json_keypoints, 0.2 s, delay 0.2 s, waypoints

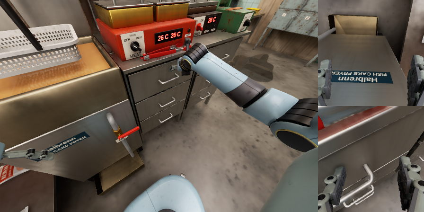R 531 -438 131, 66 -38 -65, -50 -87 0, 79. L 401 243 94, -1 1 -100, 0 100 1, 104. Camera 140 -43 445, 55 -36 -75, -55 -83 0
{"right": {"points": [452.0, -392.2, 208.8, 556.0, -394.5, 131.1, 506.8, -480.7, 131.2]}, "left": {"points": [402.1, 242.5, 214.5, 401.4, 305.2, 94.8, 401.4, 181.2, 94.2]}}

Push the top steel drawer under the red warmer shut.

{"right": {"points": [455.3, -393.3, 208.9, 560.0, -395.6, 131.8, 509.9, -482.5, 131.7]}, "left": {"points": [402.0, 243.7, 214.0, 401.9, 305.7, 94.0, 401.9, 181.7, 94.0]}}
